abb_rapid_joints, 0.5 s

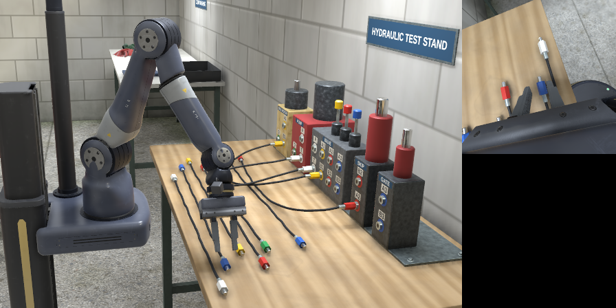R joints 35 32 113 -58 29 105, 336 -304 57, 0 -50 -87, -100 0 0, 33. Torso joints 515. Base. Camera 49 -1508 694, 23 93 -30, 97 -23 2
MoveAbsJ [35.0,32.2,113.0,-57.5,28.9,105.2], vmax, fine, tool0;
g_MoveTo 32.9;
Set_torso [514.7];
Set_base [0.0,0.0,0.0];

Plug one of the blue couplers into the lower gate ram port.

MoveAbsJ [35.2,38.4,113.5,-69.1,25.8,118.1], vmax, fine, tool0;
Set_base [0.0,0.1,0.0];
